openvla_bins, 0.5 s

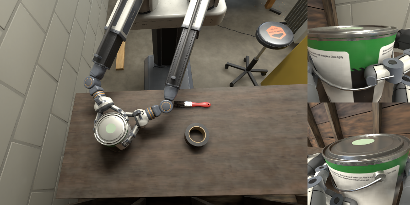R -187 105 814, 50 82 -27, -86 50 -9, 126, tips 0 -64 149, 12 89 138, -12 90 138. L -164 122 830, -91 42 -1, -37 -80 47, 126, tips 0 67 148, 12 -87 140, -12 -85 141. Camera 885, -5 -42 -91

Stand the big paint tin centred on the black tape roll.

128 121 114 127 128 127 246 128 128 128 128 129 128 128 128 128 128 122 115 128 128 128 244 128 128 128 128 128 128 128 128 128
